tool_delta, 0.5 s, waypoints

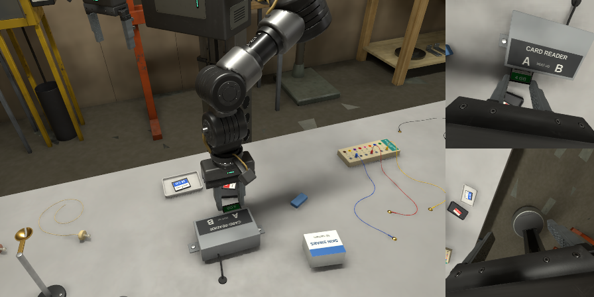R -303 306 873, 0 100 0, -84 0 54, 110. L -15 585 541, 1 100 -7, -96 -1 -27, 42. Camera 624, -3 62 79, 100 5 0

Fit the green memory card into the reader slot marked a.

R500500500 L520500502500500500488
